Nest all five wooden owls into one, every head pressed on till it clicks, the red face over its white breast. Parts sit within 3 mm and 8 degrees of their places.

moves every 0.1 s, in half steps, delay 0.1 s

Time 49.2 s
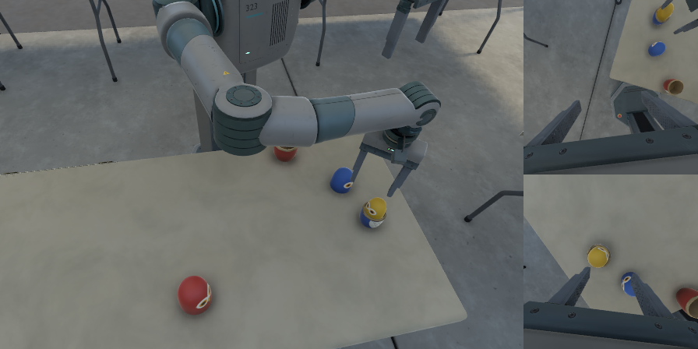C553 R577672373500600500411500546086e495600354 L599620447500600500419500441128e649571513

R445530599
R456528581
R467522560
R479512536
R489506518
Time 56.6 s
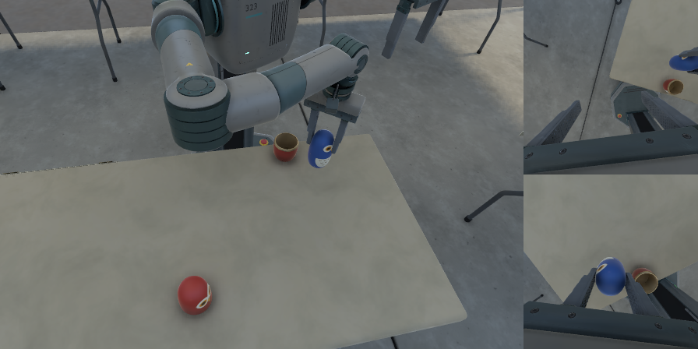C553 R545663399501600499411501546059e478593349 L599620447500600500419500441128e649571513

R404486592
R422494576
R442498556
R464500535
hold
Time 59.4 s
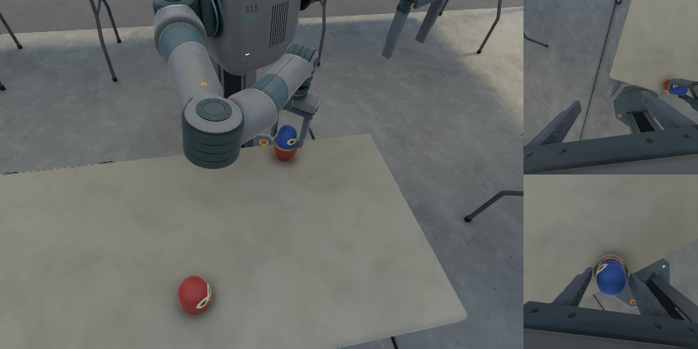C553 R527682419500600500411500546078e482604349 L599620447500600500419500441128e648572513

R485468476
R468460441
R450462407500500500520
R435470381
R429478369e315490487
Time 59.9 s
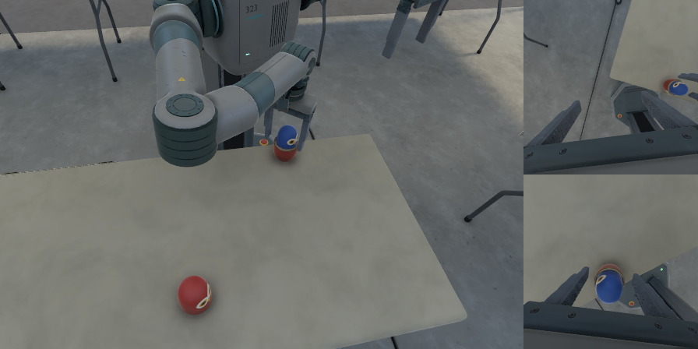C553 R522677410500600500411500545098e471600347 L599620447500600500419500441128e648572513

R428484364
R428486364
R428488364
R428490364
R427494363e370508530
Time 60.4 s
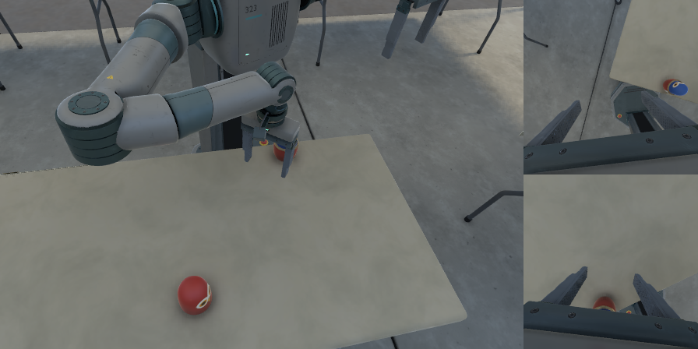C553 R509674384500600501411500545098e436600346 L599620447500600500419500441128e648572513

R427494363e380504533
R427496363
R428496364
R428496364
R431498365
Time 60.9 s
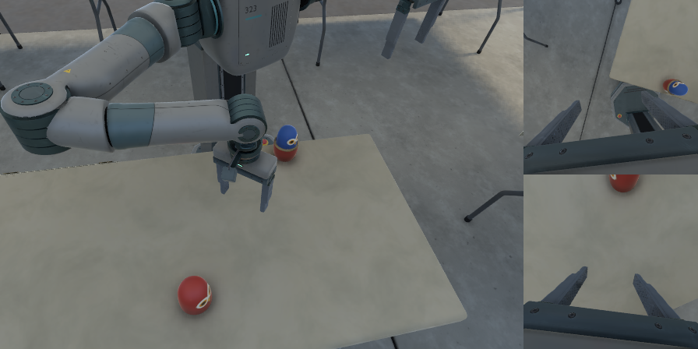C553 R495673357500600501411500545098e412602352 L599620447500600500419500441128e648572513

R428498364
R428500364e463506518
R428500364e471504514
R431502365e486498508
R434504369
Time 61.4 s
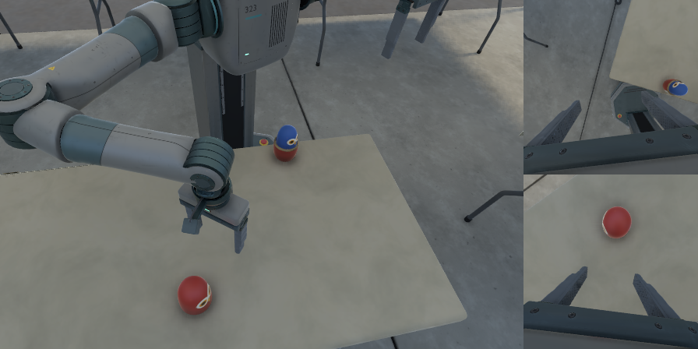C553 R481673330500600501411499545098e401604357 L599620447500600500419500441128e648571513

R437504377
R450502400
R462502426
R479502456
R492500479
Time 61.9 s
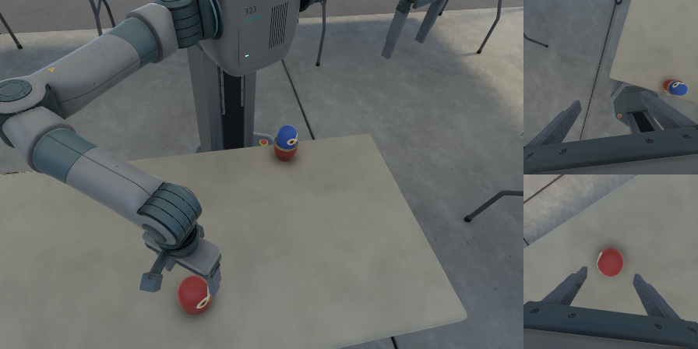C553 R470674309500600501411500546098e400604357 L599620447500600500419500441128e648572513

hold
hold
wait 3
R502496503
R504496505
hold
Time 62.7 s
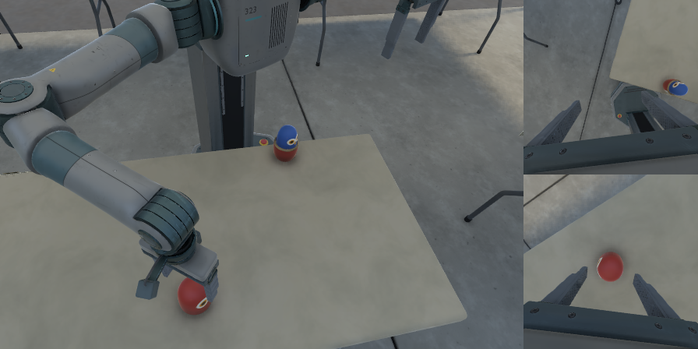C553 R470675307500600500411500545098e401604357 L599620447500600500419500441128e648572513

hold
hold
R500512503e505494496 Le504494499
R498530501
R498554501
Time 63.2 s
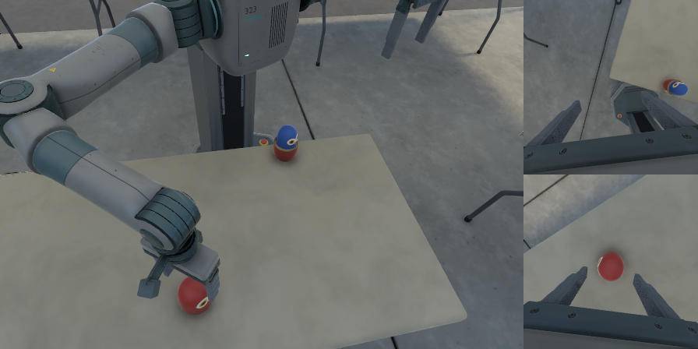C553 R470675307500600500411500545098e401604357 L599620447500600500419500441128e648572513

R498572501
R500580503
R500578503
R500564503
R500548503
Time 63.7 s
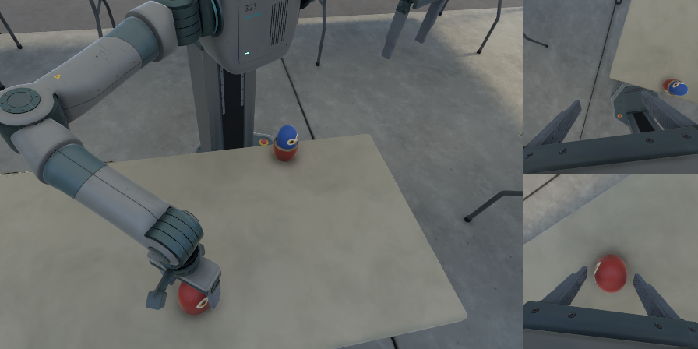C553 R470689307499600500411499545098e402607356 L599620447500600500419500441128e649571513

R500528503
hold
hold
hold
R500498503500500500462
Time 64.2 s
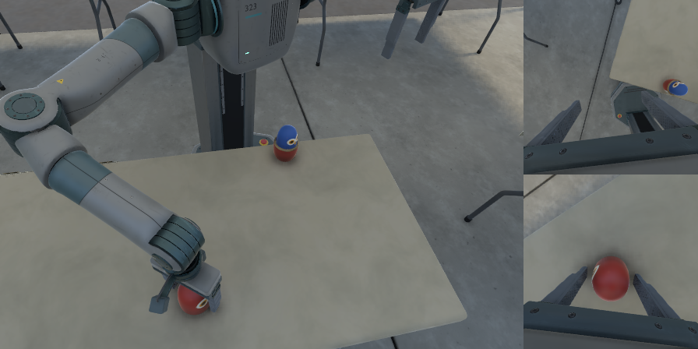C553 R470694307500600500411500545098e402610356 L599620447500600500419500441128e649571513

hold
hold
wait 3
R506480511500490500500
R511460524500476500500
R529440556500458500500
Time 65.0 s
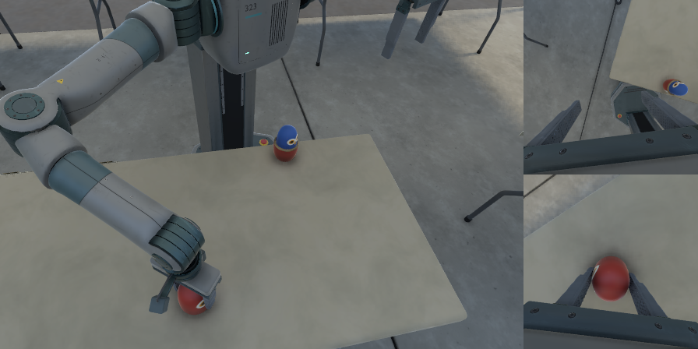C553 R470694308500600500411500545072e402610356 L599620447500600500419500441128e649571513

R546432588500444500500e495474504
R561432614500434500500e500476500
R568436627500430500500e508472497
R570440633500428500500
R573444633502428499500
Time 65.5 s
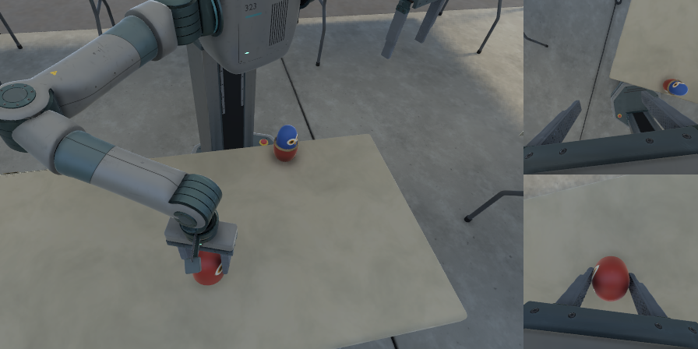C553 R478683323500600499401500511072e401605357 L599620447500600500419500441128e649571513

R572448636503428500500
R572450636503428500500
R572452636501428502500
R572454639501428502500e573472470
R572456639503428500500e587470469
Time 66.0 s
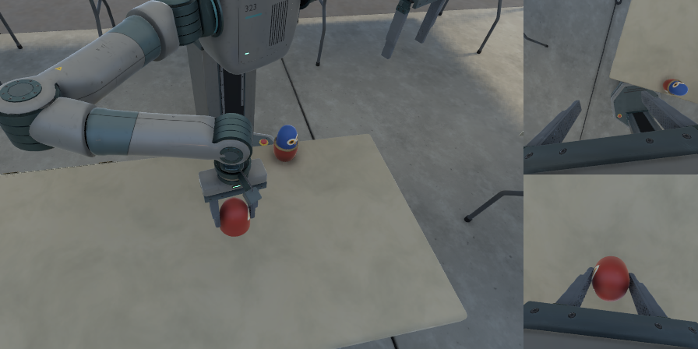C553 R492673348500600499407500463072e408601354 L599620447500600500419500441128e648571513

R572460639503428500500e597464469
R573462640503428500500
R575464639502428499500
R573468640502428499500
R573472640502428499500e648466484
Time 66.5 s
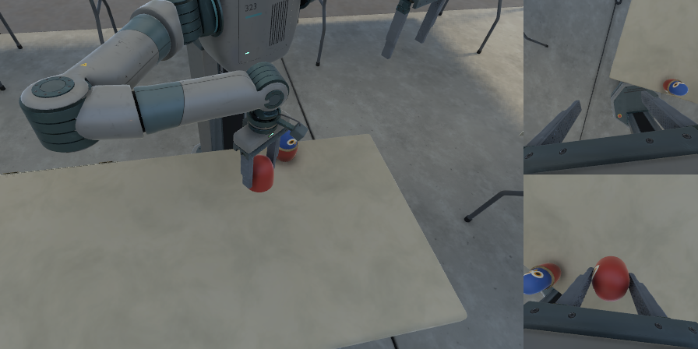C553 R507665375500600499435499424072e427595348 L599620447500600500419500441128e649571513

R574476642502428499500
R573480640500428500500
R572486639503428500500
R567494629503430500500e667484519
R553502607503440500500
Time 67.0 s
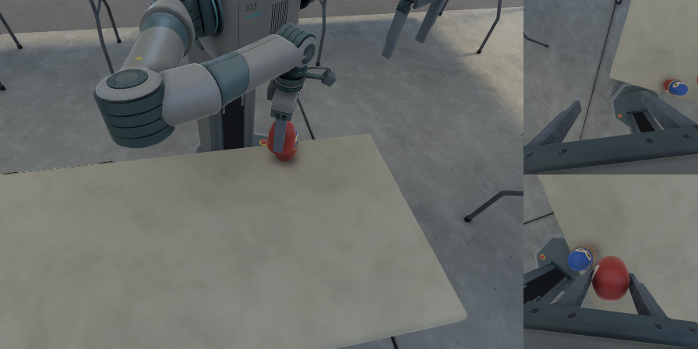C553 R521660402500600499478499402072e458588346 L599620447500600500419500441128e649571513

R539504581502452499500
R522504549502470499500
hold
hold
hold
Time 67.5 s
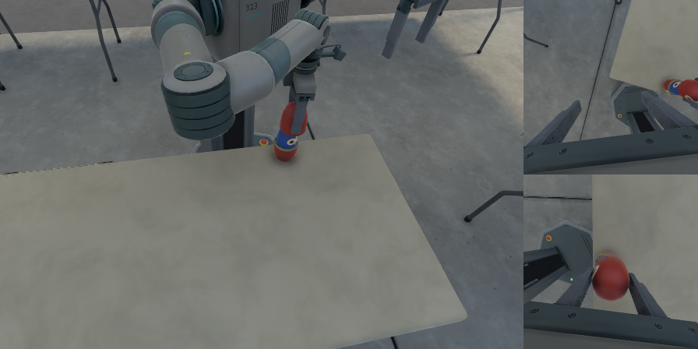C553 R529661417500600500509500400072e478587350 L599620447500600500419500441128e649571513

hold
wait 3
R496500501
R494500499
hold
hold
